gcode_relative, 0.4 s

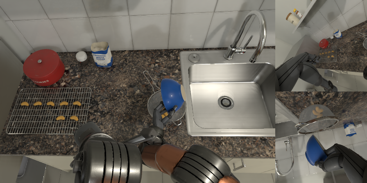R 558 -330 199, -15 -95 26, 88 -25 -40, 0, tips 12 34 104, 18 43 105, 4 44 105, -11 49 102. L 550 -33 460, 0 0 -100, -100 0 0, 81, tips 13 10 103, 18 -89 104, 3 -89 105, -11 -90 102. Camera 375 -33 924, 40 -29 -87, -69 -72 -7

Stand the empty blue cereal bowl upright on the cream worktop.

T1 G91 G1 X35.5 Y31.6 Z4.8 A18.2 B-19.2 C2.5 S0.0
